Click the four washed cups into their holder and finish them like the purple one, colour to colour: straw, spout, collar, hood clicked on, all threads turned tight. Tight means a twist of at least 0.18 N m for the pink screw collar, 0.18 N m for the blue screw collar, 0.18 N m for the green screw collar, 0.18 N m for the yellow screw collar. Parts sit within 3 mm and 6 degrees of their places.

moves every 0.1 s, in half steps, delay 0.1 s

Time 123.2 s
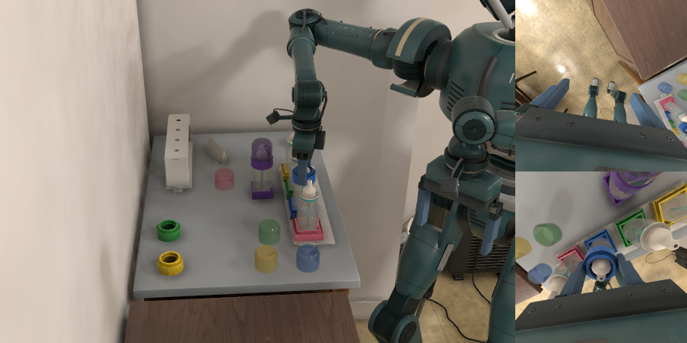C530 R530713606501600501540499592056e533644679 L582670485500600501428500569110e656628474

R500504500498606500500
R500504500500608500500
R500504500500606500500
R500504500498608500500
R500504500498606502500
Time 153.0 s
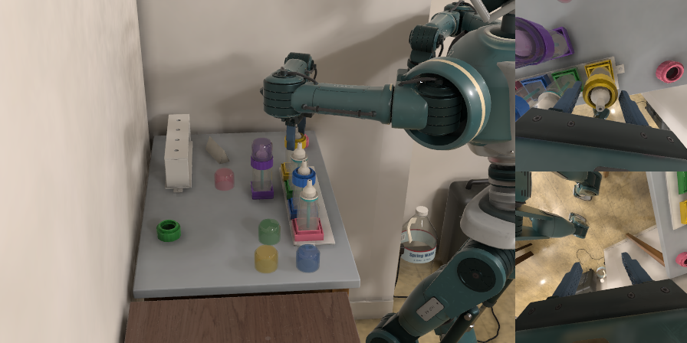C530 R602694644500600500401500516072e640648709 L526714651499600500529500596068e514645577

L500500500500396500500e500496500
L500500500500396500500
L500500500502398499500
L500500500502398499500
L500500500502396499500
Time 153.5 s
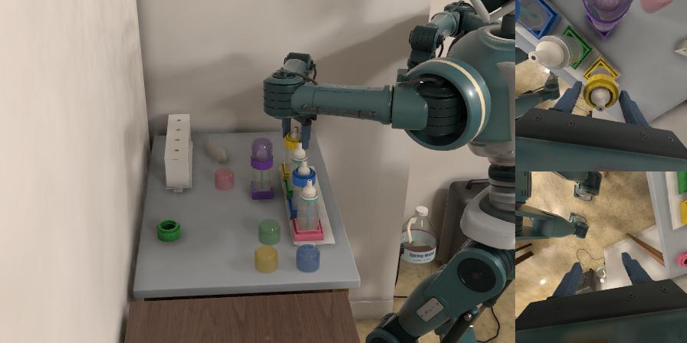C530 R602694644500600500401500516072e639648709 L526714650500600500436500577068e514646577

L500500500500396500500
L500500500500394500500
L500500500502396499500e499498498
L500500500502398499500
L500500500500396500500
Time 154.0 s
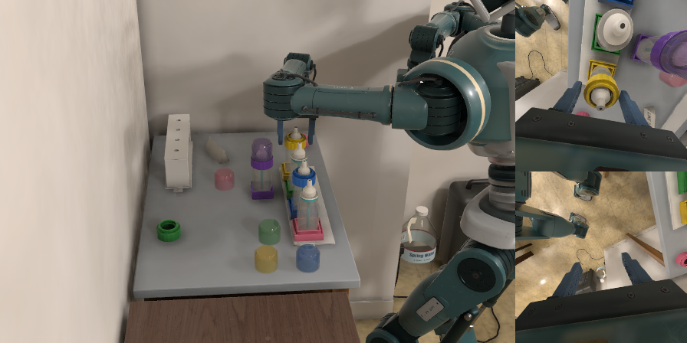C530 R602694644500600500401500516072e640648709 L526714650500600500401500488068e514646577

L500500500500396500500
L500500500502398499500
L500500500502398499500
L500500500500394500500e500496500
L500500500500394500500
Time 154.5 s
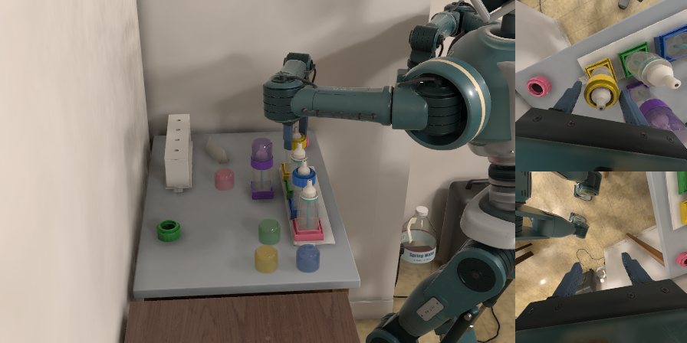C530 R602694644500600500401500516072e640648709 L526714650500600500456500410068e514647577

L500500500500396500500
L500500500500404500500
L500500500500442500500
L500500500500480500500
hold
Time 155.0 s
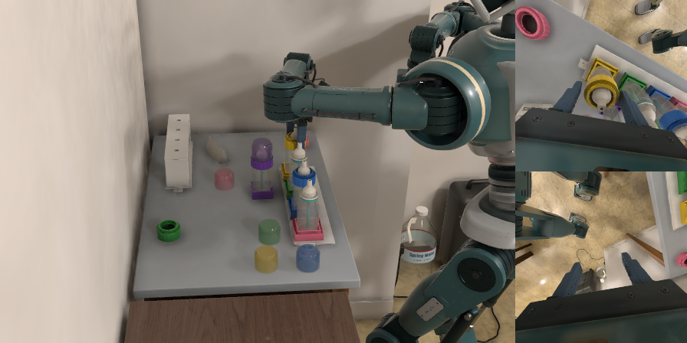C530 R602694644500600500401500516072e640648709 L526714650500600500530500405068e514647577

hold
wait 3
L499500498500500500485
hold
L500500500
hold
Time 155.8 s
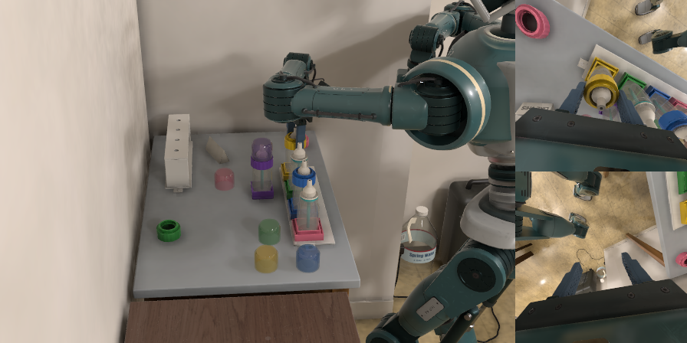C530 R602694644500600500401500516072e640648709 L526714650500600500530500405057e514647577

L500500500500522500500
L500502500500564500495
L500502500500592500500
L500502500500598500500
L500504500500598500500
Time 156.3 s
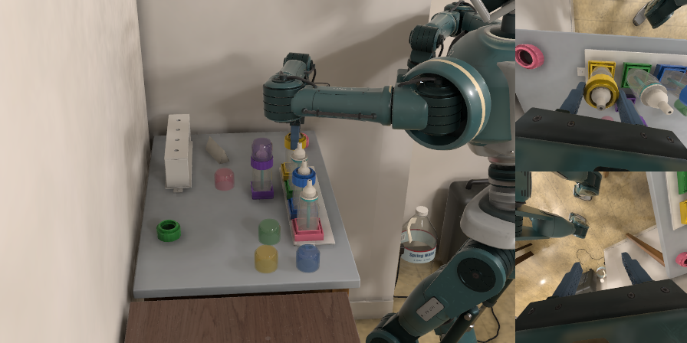C530 R602694644500600500401500516072e640648709 L526714650500600500480500402056e514647577

L500504500498600501500
L500504500498600501500
L499504498498600501500e500494500
L499504498498602501500
L499504498498600501500
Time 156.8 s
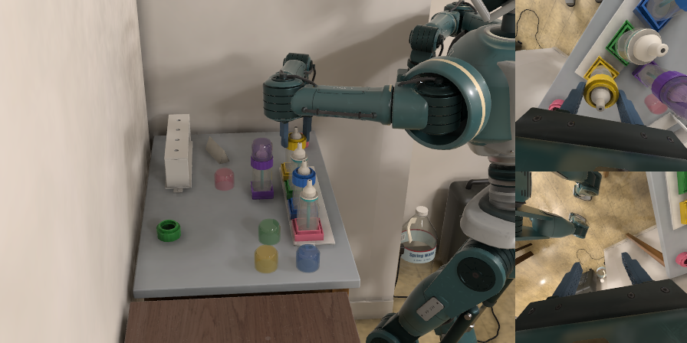C530 R602694644500600500401500516072e640648709 L526714650500600501409501460056e514647577

L499504498499600502500
L499504498499600502500
L498504499499598502500
L498504499499600502500
L498504499499600502500
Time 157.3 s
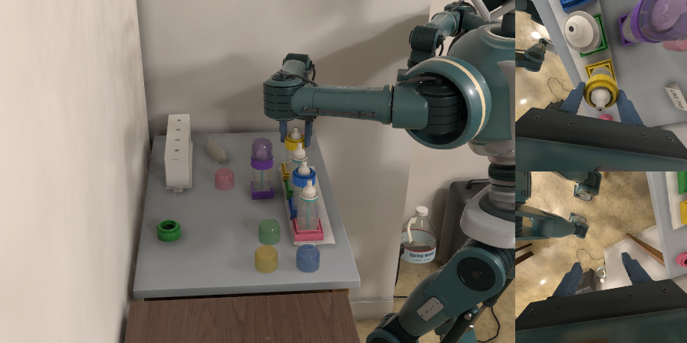C530 R602694644500600500401500516072e640648709 L526714650501600500414501552056e514646577

L498504499499598502500
L498504499499600502500
L498504501501600502500e500494500
L498504501501600502500
L498504501501600502500
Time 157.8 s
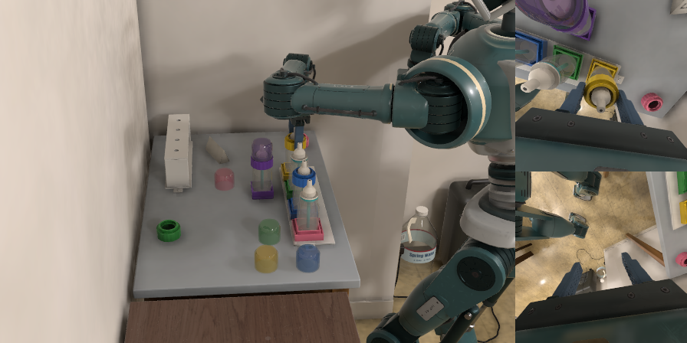C530 R602694644500600500401500516072e640648709 L526714650500600500503500600056e514645577

L498504501501598502500
L498504501501600502500
L498504501500602500500
L498504501498600501500
L498504501498576501500
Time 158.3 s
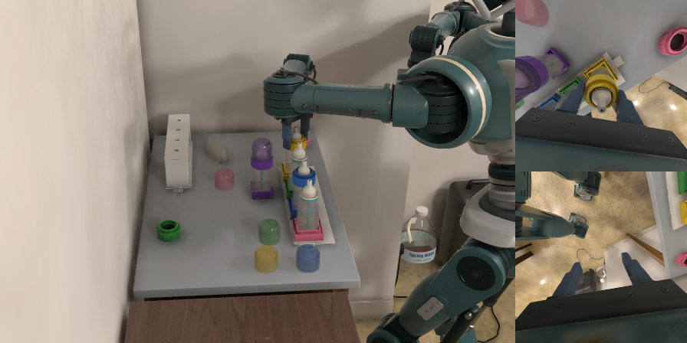C530 R602694644500600500401500516072e640648709 L526714650500600500577500564057e514645577

L500502500500538500500
hold
hold
L499502498498506501516
L499500498
hold
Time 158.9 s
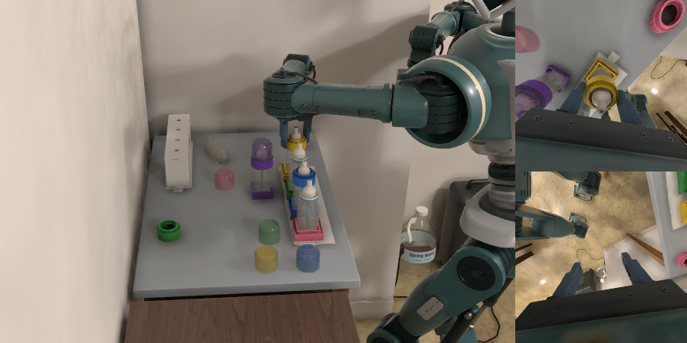C530 R602694644500600500401500516072e640648709 L526714650500600500590500544056e514645577

L500494500
L500474500
L500454500
L491440492500490500500
L477436480500476500500
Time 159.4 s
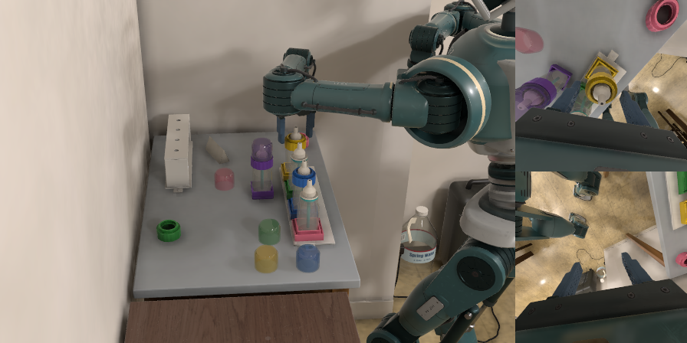C530 R602694644500600500401500516072e640648709 L526708650500600500590500543072e514641576

L449448457500460500500
L426470437500446500500e485482431
L413490426502438499500e488488418
L409500419500434500500
L406504418500432500500
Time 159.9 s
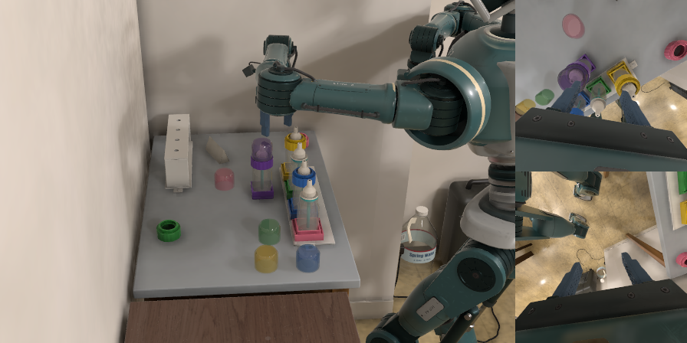C530 R602694644500600499401500516072e640648709 L511698637500600500566500575072e511637562

L407506420500434500500
L404508418500432500500
L406506418500432500500
L406508418500434500500
L407512420500434500500e505502467
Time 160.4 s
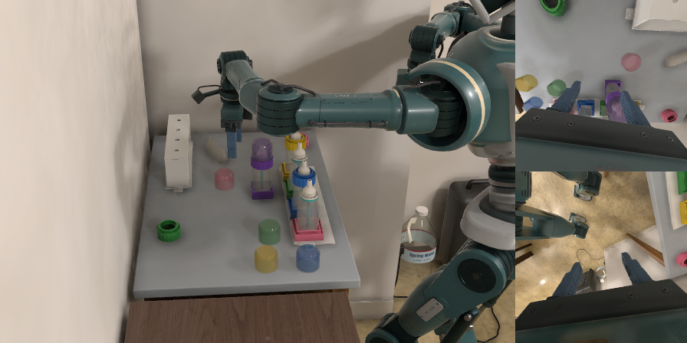C530 R602694644500600500401500516072e639648709 L482700612500600501500499600072e511639541

L409520421500436500500e502500480
L409530421498436501500
L415546426498436501500
L422562436501440502500
L436582448501446502500
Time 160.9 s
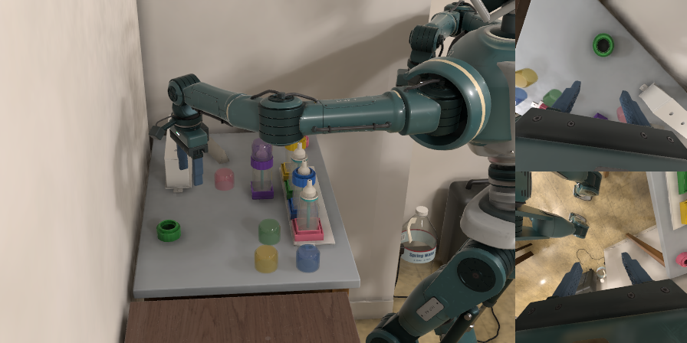C530 R602694644500600500401500516072e640648709 L460707592501600500446500584072e512641539

L455594461500454500500
L475582480500470500500
L490560495501482502500
L498534501
hold
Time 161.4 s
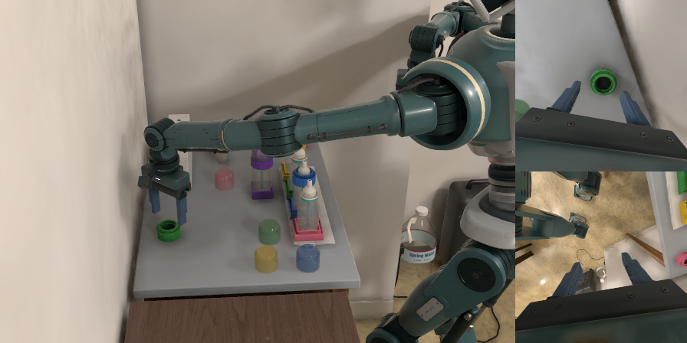C530 R602694644500600500401500516072e640648709 L449729583500600500419500558072e511652547

hold
L501498502498500501500
hold
L501500502500500500500
L500504500
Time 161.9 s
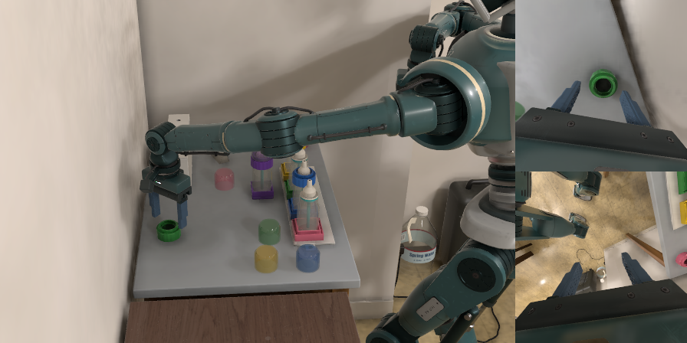C530 R602694644500600500401500516072e640648709 L449729583500600500418500558072e511652547

L496516501
L493530504
L495540504
L498538501
L500524500
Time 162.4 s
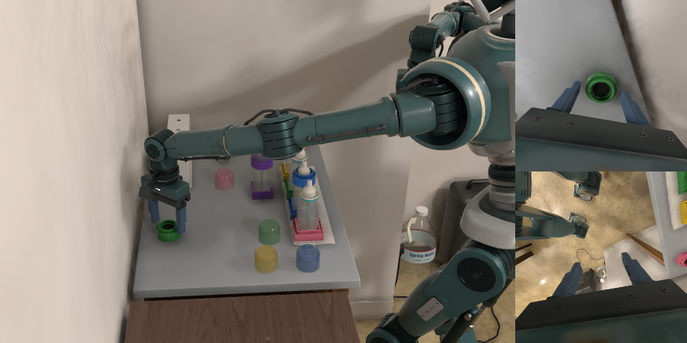C530 R602694644500600500401500516072e640648709 L448735583500600500418500558072e512656552

hold
hold
hold
L499500498500500500481
hold
hold
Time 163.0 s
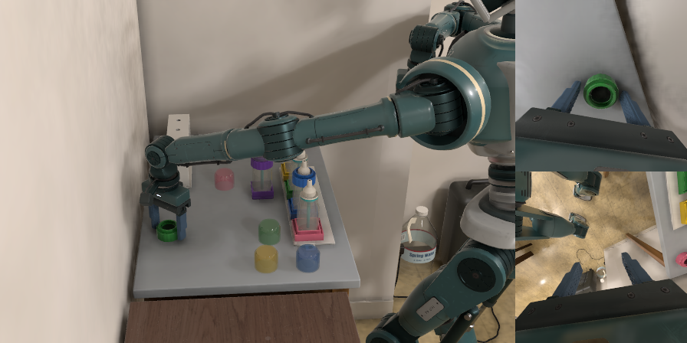C530 R602694644500600500401500516072e640648709 L448738583500600500418500558063e512658553

hold
hold
hold
L502488501500496500496
L505466503500490500500
L520446511500474500500
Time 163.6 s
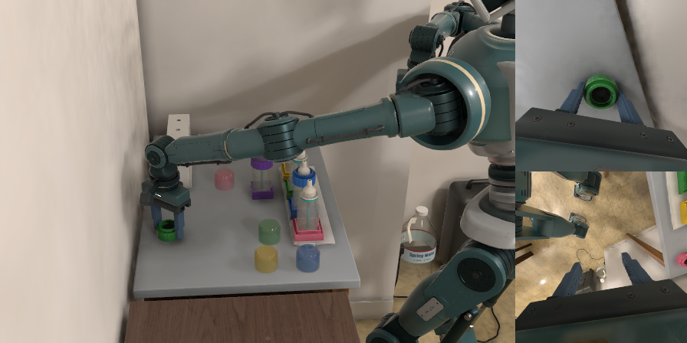C530 R602694644500600500401500516072e640648709 L448737583500600500418500557056e512657553

L544432526500450500500
L565430535500432500500
L577440541502422499500
L585448547501418498500
L591448552501414498500e502468479
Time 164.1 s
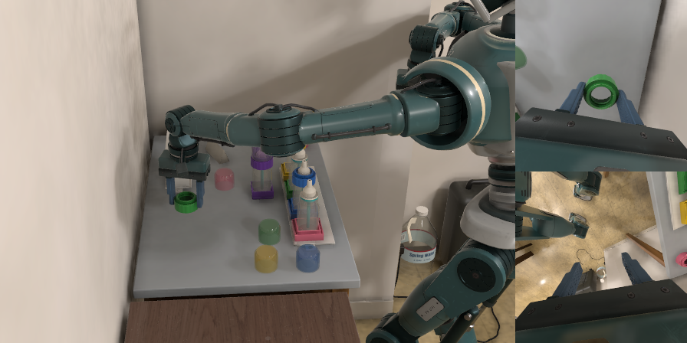C530 R602694644500600500401500516072e640648709 L461720591499600500401499511056e512646538

L593446553500410500500
L595444553499408498500
L595444553501408498500
L596444554502408499500
L599442558502406499500
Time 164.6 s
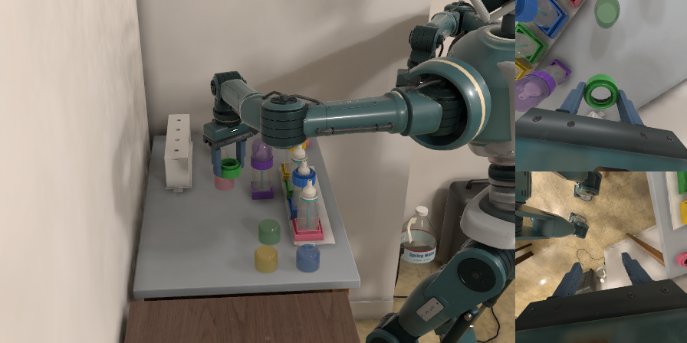C530 R602694644500600500401500516072e640648709 L486705605499600500426500433056e513639535

L598444556501406498500
L600446555501404498500e495468545
L600458555499404498500
L598474554499408498500
L580506545502422499500
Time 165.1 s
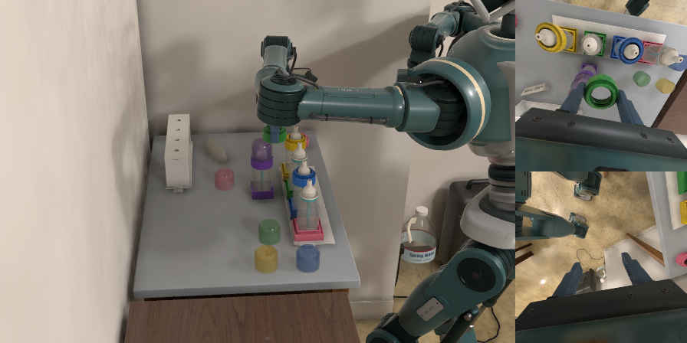C530 R602694644500600500401500516072e639648709 L514690620499600500507500400056e511632545

L558538533502436499500
L533556519501456498500
L513558509499476498500
L502556501500488500500
L500552500
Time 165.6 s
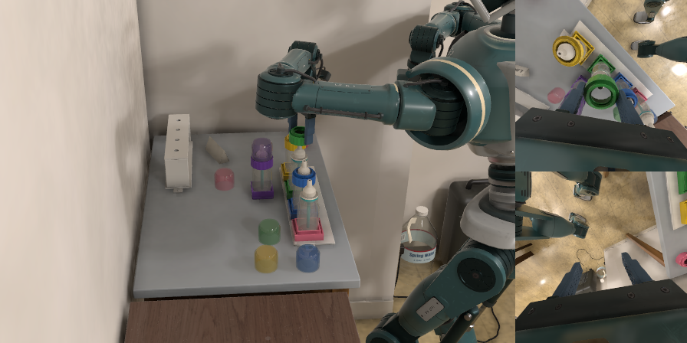C530 R602694644500600500401500516072e639648709 L528701628500600500556500417056e511637556

L500532500
L498510501
hold
hold
L499508498
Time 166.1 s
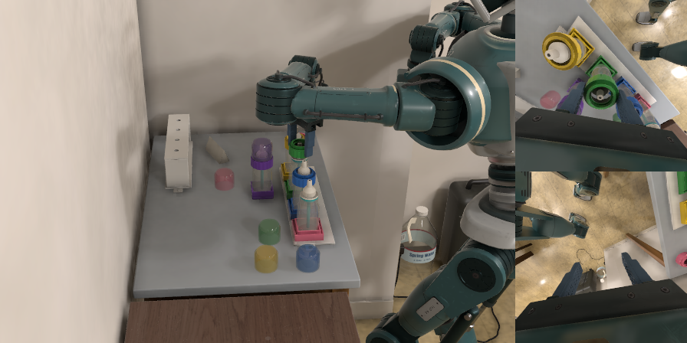C530 R602694644500600500401500516072e640648709 L528707628500600500557500418056e510638556

L498516499499500498500
L498518501
L500518500
L500518500e500502500
L500518500e499502502
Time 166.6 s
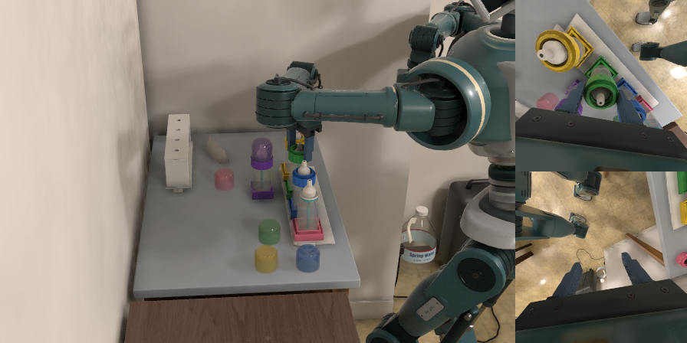C530 R602694644500600500401500516072e640648709 L528711628501600500557499418056e510640556

L500510500e501502504
hold
hold
hold
L500504500500544500500
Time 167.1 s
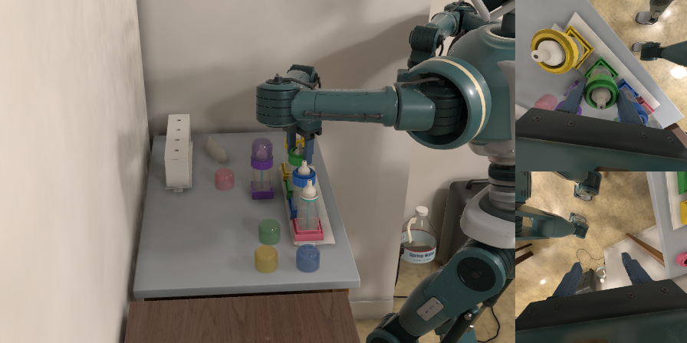C530 R602694644500600500401500516072e640648709 L528713628501600500557499418056e510640557

L500504500500588500500
L500504500500602500500
L500504500500604500500
Re500502500 L500504500500604500500e500494500
L500504500500604500500
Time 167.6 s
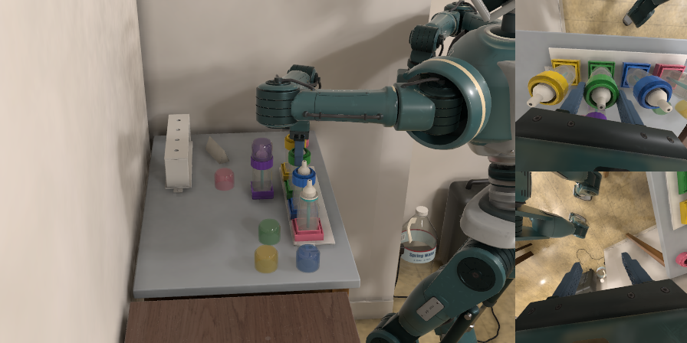C530 R602694644500600500401500516072e640648709 L528713628500600500479500402056e510641557

L500504500500604500500
L500504500499606498500
L500504500499604498500
L500504500500606500500e501496502
L500504500500606500500
